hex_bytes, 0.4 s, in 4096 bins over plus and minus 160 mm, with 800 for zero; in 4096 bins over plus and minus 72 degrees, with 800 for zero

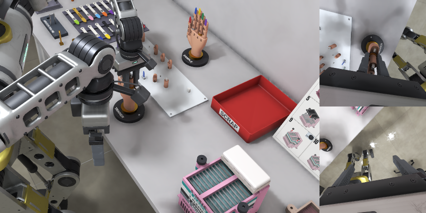R -89 601 487, 0 100 0, 10 0 -99, 110. L -45 819 883, 0 100 0, -84 0 -54, 21. Base. Camera 1758, 4 72 69, 100 -6 0

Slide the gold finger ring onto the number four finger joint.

800800800800800800000800800803800800800AE5800800800
